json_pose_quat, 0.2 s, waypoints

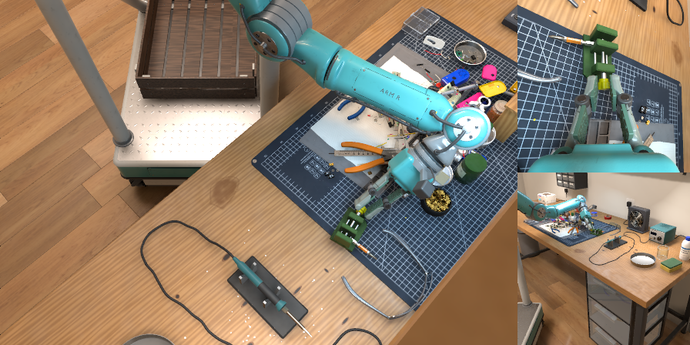R 789 449 31, 39 -67 -63, -48 -73 49, 16. Camera 1132 247 858, -45 -1 -89, -1 100 -1
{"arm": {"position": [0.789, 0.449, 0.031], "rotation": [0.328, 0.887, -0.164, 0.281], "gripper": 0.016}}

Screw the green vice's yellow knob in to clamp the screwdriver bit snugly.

{"arm": {"position": [0.789, 0.446, 0.032], "rotation": [0.245, 0.893, -0.205, 0.317], "gripper": 0.010}}
